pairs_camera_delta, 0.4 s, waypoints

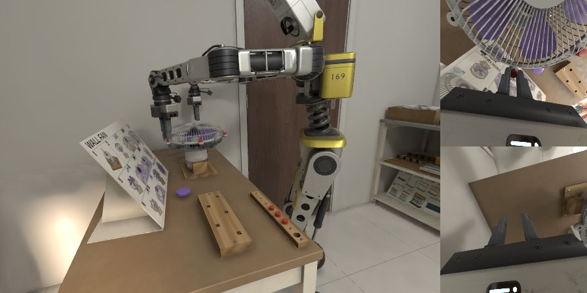R -130 -161 1214, 7 96 28, 29 25 -93, 32. L -205 -42 834, 6 96 27, 73 14 -67, 14. Base. Camera 371, -6 -96 -28

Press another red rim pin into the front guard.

R: position x=+0 y=+0 z=+0 | L: position x=+2 y=+17 z=+5 rotation rx=+0.0 ry=+0.0 rz=+0.1 grip=-13 | base forward=+0 left=+0 turn_left=+0.0
